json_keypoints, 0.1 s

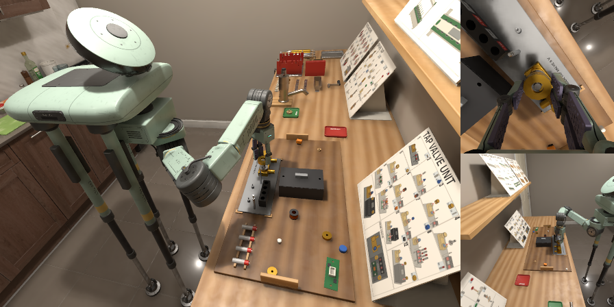R 566 77 101, 0 0 -100, -77 64 0, 43. Base. Camera 723 -694 727, -28 75 -60, 96 26 -12
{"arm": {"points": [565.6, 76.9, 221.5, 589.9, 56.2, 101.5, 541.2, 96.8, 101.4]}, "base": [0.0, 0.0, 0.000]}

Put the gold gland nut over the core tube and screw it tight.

{"arm": {"points": [565.6, 76.9, 216.5, 587.4, 58.3, 96.5, 543.7, 94.7, 96.4]}, "base": [0.0, -0.1, 0.000]}
